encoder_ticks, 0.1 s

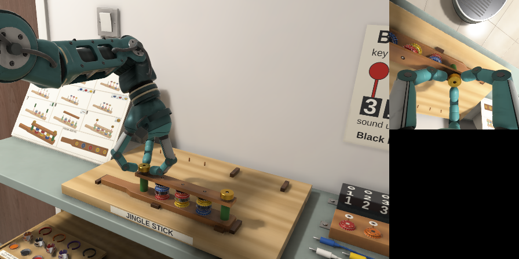R joints 0 29 61 -35 -90 -90, 537 -50 89, 0 9 -100, 1 100 9, 30, tips 0 -23 136, 20 12 136, -20 12 137. Torso joints 827. Base. Camera 17 -461 414, 82 46 -33, 50 -86 5
2050,2379,2742,1654,1018,1027,30,0,-23,136,20,12,136,-20,12,137,827,0,0,2048

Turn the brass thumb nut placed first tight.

2055,2315,2849,1692,1165,733,30,0,-23,136,21,12,136,-20,12,137,827,0,0,2048
